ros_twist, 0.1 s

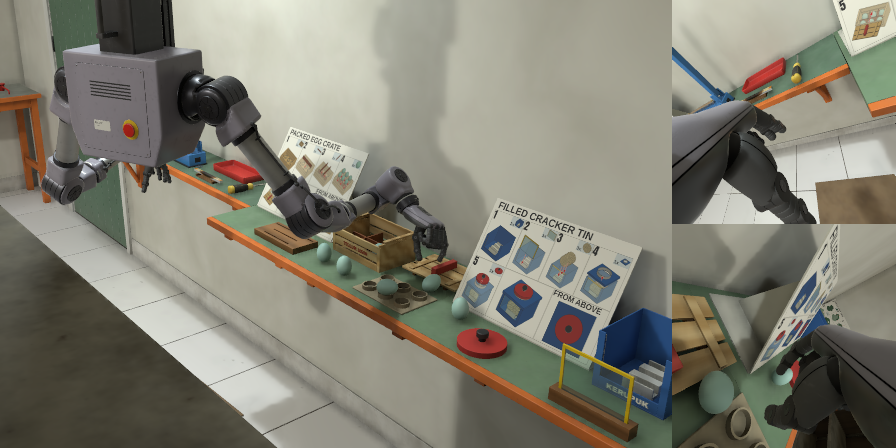R 351 -646 115, -34 -15 -93, -1 -99 16, 24, tips 15 19 125, 23 73 126, 5 44 74, -11 40 66, -27 37 60. L 487 386 113, 0 0 -100, -100 0 0, 96, tips 15 12 123, 26 -105 124, 5 -106 125, -16 -106 122, -40 -102 103. Base. Camera -1447 -1293 956, 83 43 -37, 46 -89 0

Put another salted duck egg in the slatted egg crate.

right_twist: {linear: {x: -0.145, y: -0.232, z: -0.021}, angular: {x: 0.00, y: -0.04, z: -0.33}}
right_gripper: {position: 0.024}
right_thumb: {thumb_x: 0.000, thumb_y: 0.000, thumb_z: 0.000}
right_index: {index_x: 0.000, index_y: 0.000, index_z: 0.000}
right_middle: {middle_x: 0.000, middle_y: 0.000, middle_z: 0.000}
right_ring: {ring_x: 0.000, ring_y: 0.000, ring_z: 0.000}
right_little: {little_x: 0.000, little_y: 0.000, little_z: 0.000}
left_twist: {linear: {x: 0.000, y: 0.000, z: 0.000}, angular: {x: 0.00, y: 0.00, z: 0.00}}
left_gripper: {position: 0.096}
left_thumb: {thumb_x: 0.000, thumb_y: 0.000, thumb_z: 0.000}
left_index: {index_x: 0.000, index_y: 0.000, index_z: 0.000}
left_middle: {middle_x: 0.000, middle_y: 0.000, middle_z: 0.000}
left_ring: {ring_x: 0.000, ring_y: 0.000, ring_z: 0.000}
left_little: {little_x: 0.000, little_y: 0.000, little_z: 0.000}
cmd_vel: {linear: {x: 0.000, y: 0.000}, angular: {z: 0.00}}
